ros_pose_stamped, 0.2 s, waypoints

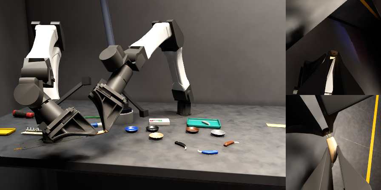R 285 -232 88, 52 53 -67, 85 -25 46, 13. L 288 -191 92, 33 -68 -65, 89 0 45, 11. Camera 907 -462 321, -83 52 -20, 53 85 0
right_pose: {position: {x: 0.2853, y: -0.2323, z: 0.0878}, orientation: {x: -0.680, y: -0.610, z: -0.405, w: 0.028}}
right_gripper: {position: 0.0129}
left_pose: {position: {x: 0.2882, y: -0.1911, z: 0.0915}, orientation: {x: 0.698, y: 0.581, z: -0.102, w: 0.405}}
left_gripper: {position: 0.0109}

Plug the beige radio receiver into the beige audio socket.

right_pose: {position: {x: 0.2853, y: -0.2315, z: 0.0882}, orientation: {x: -0.678, y: -0.610, z: -0.409, w: 0.028}}
right_gripper: {position: 0.0101}
left_pose: {position: {x: 0.2881, y: -0.1917, z: 0.0922}, orientation: {x: 0.698, y: 0.581, z: -0.103, w: 0.406}}
left_gripper: {position: 0.0077}
